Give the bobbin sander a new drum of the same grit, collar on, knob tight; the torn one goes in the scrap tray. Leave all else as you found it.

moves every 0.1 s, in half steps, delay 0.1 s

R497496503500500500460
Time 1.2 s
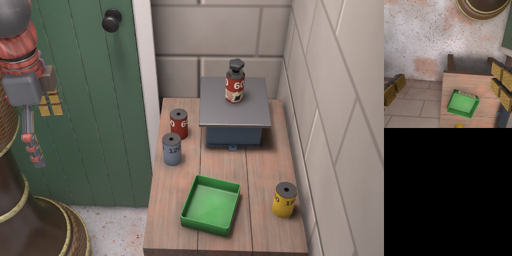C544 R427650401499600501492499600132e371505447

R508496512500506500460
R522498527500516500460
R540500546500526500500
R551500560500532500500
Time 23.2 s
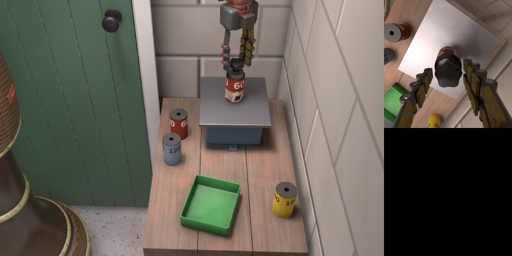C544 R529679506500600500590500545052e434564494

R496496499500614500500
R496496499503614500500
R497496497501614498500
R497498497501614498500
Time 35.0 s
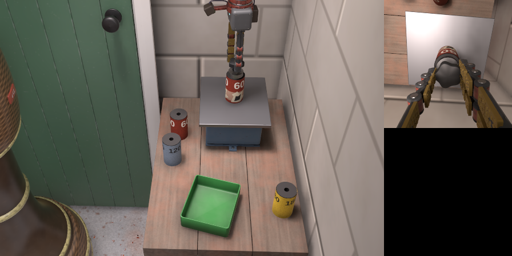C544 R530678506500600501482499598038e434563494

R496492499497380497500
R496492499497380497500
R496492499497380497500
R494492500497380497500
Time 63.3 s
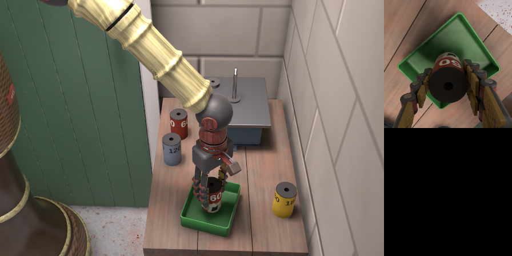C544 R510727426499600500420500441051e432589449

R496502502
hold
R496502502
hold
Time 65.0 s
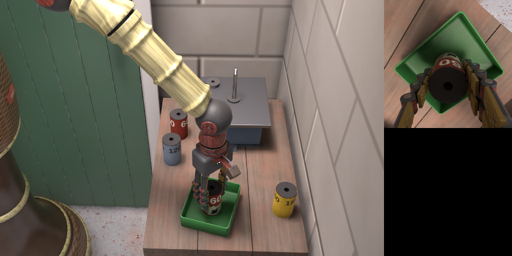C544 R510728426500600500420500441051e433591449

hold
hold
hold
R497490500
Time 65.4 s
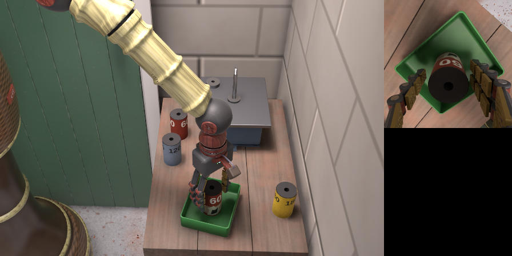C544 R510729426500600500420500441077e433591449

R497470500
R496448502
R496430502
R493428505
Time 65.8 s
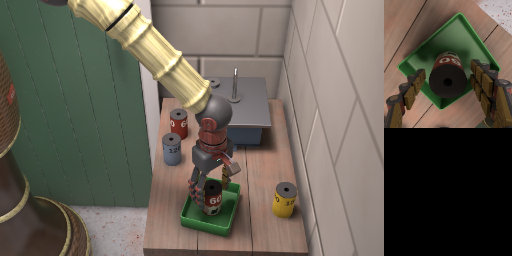C544 R510724426500600500419500441076e432586449

R493436517500500500500
R488450535
R479456561
R470456583
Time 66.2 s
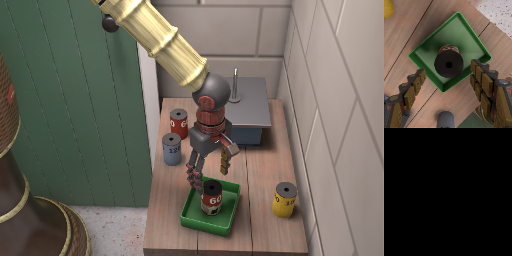C544 R509712429501600500420501441076e431574451

R465456597
R463460600
R464464602
R464470602
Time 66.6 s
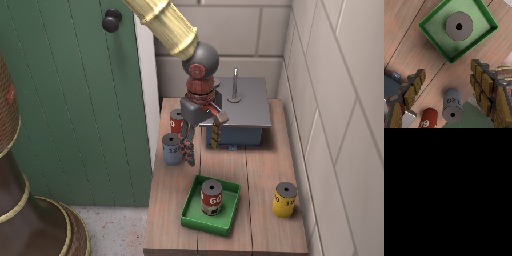C544 R503704447501600500419500441076e428560462

R464474604
R463478606
R463482606
R462490605
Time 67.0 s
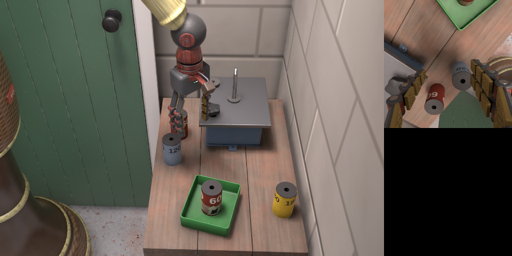C544 R496699468501600499419500441076e425551474

R463498603
R464512599
R470528583
R477542562
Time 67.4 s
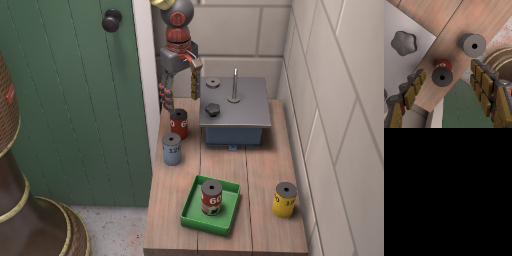C544 R489699489500600499419500441076e422548486

R485544532
R494538510
R500518500
hold
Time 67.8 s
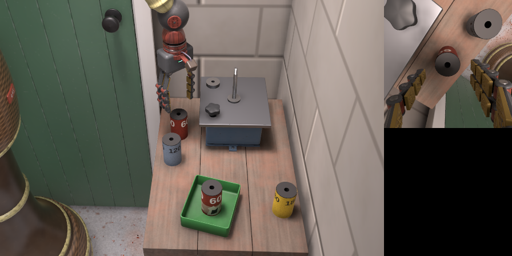C544 R487708498500600499419499441076e424553491

R498494499501500498500
hold
R498500499
R498520499
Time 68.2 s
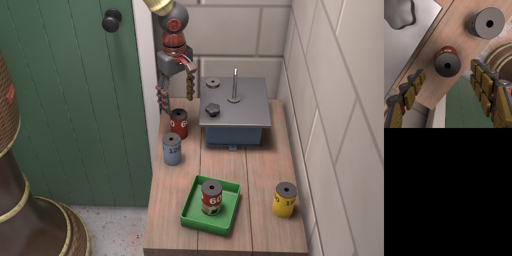C544 R486709498500600500419500441076e424554491

R498540499
R497554497
R498554499
R497554497
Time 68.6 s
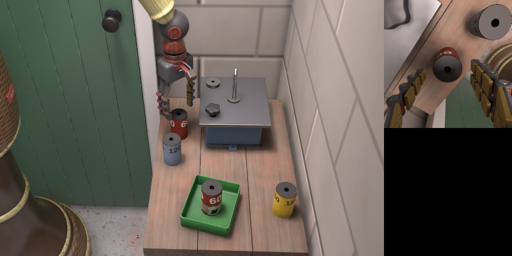C544 R487716498500600500419500441076e427560492

R498550499
R498544499
R498534499
R498518499
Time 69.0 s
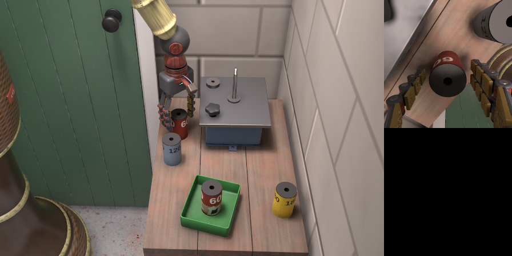C544 R487727498500600500419500441076e429569492

R498504499
hold
hold
R498496499500500500468
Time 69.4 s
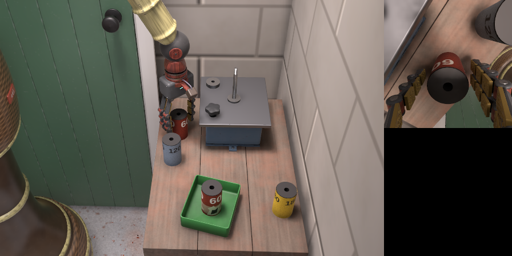C544 R487730498500600500419500441076e430571492

hold
hold
hold
hold
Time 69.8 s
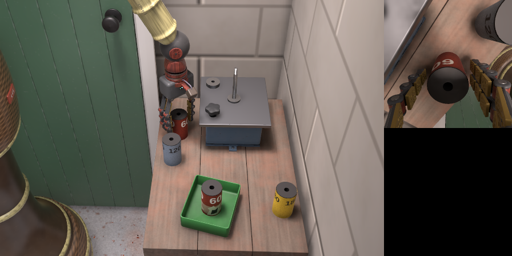C544 R487730498500600500419500441071e430572492

hold
hold
hold
hold
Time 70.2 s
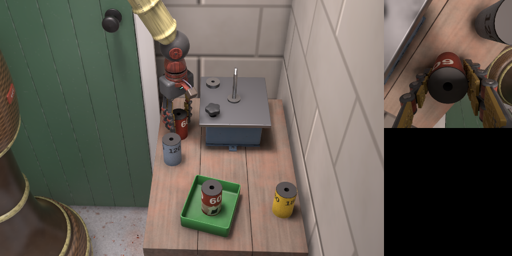C544 R487730498500600500419500441052e430571492

hold
R498492499501500498490
R498474499
R500450497
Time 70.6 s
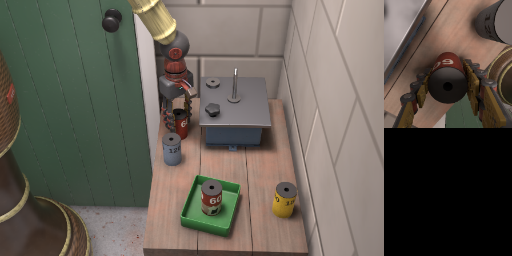C544 R486730498500600500419500441051e430571492

R500422497
R500406497
R506394500
R514392502
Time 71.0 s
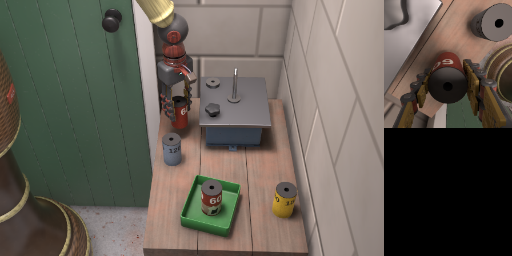C544 R487714498501600500419501441051e426560492

R529392504
R537394506
R547398507
R552402508
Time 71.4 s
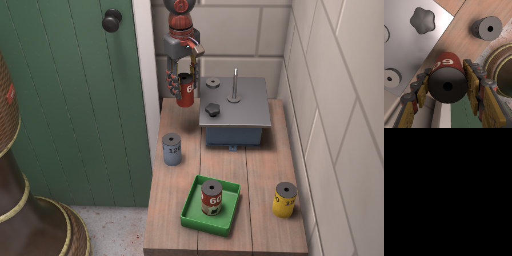C544 R493693499501600500419501441051e422547491

R559408509
R566412510
R572420512
R577426512
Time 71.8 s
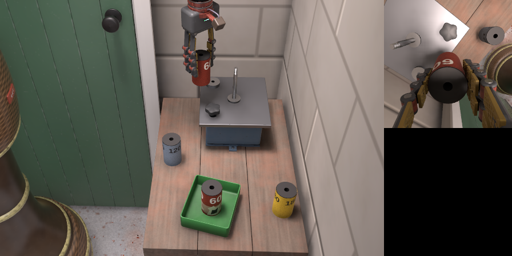C544 R506676502500600500419500441051e421542492

R583436514
R583448514
R572470512
R556492509
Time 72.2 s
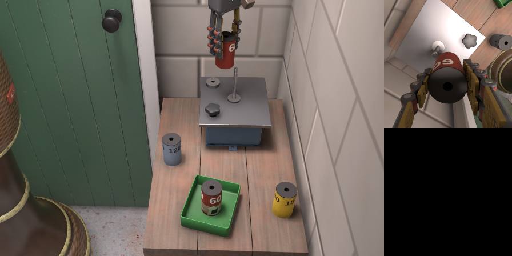C544 R523664505500600500420500441051e427548493

R531512504
R511518499
R500510497
hold
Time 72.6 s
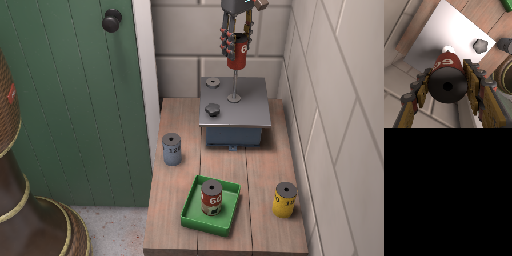C544 R530668506500600500420500441051e431557493

hold
R497496497
hold
hold
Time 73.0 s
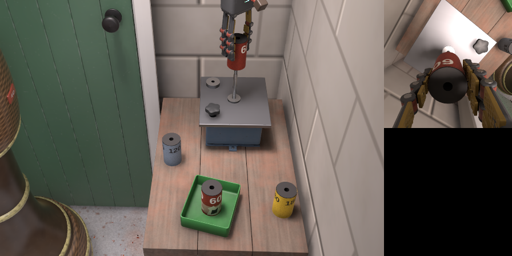C544 R530668506500600500420501441051e432557493

R497498497
R494500498
R494504498
R497506497
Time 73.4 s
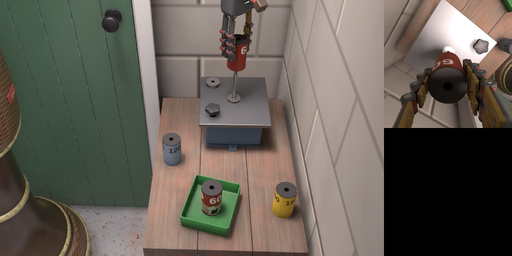C544 R529668506500600500420501441051e432558493

R497508497
R497508497
R497506497
hold
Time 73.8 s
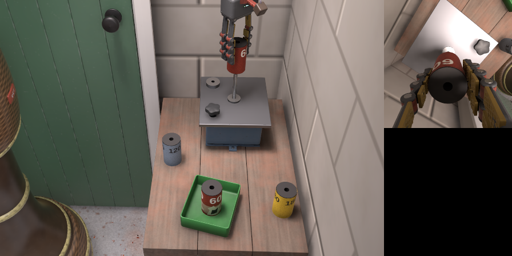C544 R530671506500600500420500441051e432559494

hold
hold
R496518499
R497540497
R497560497
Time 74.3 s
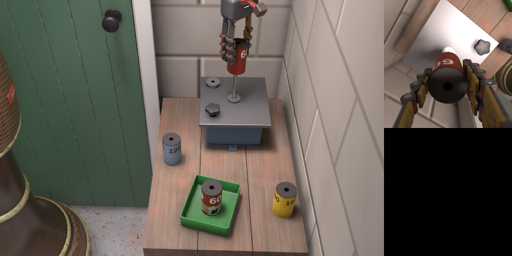C544 R530672506501600500420501441051e432560494

R500558497
R496562499
R496560499
R496554499
